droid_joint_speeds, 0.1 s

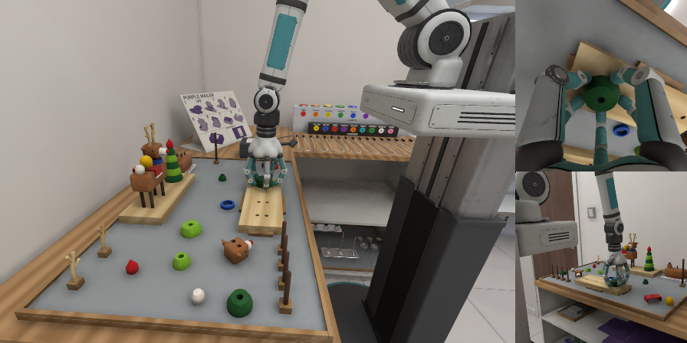R joints 4 42 125 1 12 -66, 453 -25 923, 0 0 -100, 48 88 0, 55, tips 0 -36 146, 34 -11 146, 21 28 147, -21 28 146, -34 -11 146. Torso joints 860. Base. Camera 444 677 1249, 4 -92 -39, -100 -6 3

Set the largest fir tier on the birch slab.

[0.00, 0.00, 0.00, 0.00, 0.00, 0.00, 0.64, 0.000, -0.017, 0.002, 0.000, 0.000, 0.000, 0.000, 0.000, 0.000, 0.000, 0.000, 0.000, 0.000, 0.000, 0.000, 0.000, 0.000, 0.000, 0.00]
